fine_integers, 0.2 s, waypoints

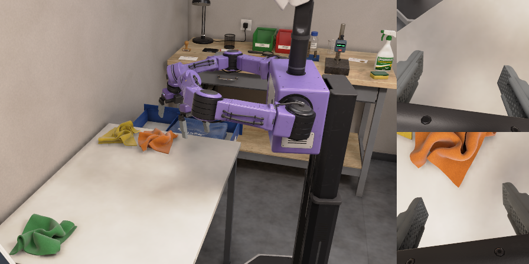R 538 -264 356, 15 -21 -97, -81 -58 0, 94. L 411 -54 365, -15 21 -97, 81 59 0, 94. Base. Camera 311 1477 1159, 5 -89 -46, -100 -7 2
53752,-26361,35552,26684,-13675,3514,9400,41064,-5374,36478,-13198,-25832,-1734,9398,0,0,0

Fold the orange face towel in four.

53783,-26271,35504,26672,-13671,3526,9400,41034,-5334,36490,-13203,-25843,-1727,9398,1714,-68,-839
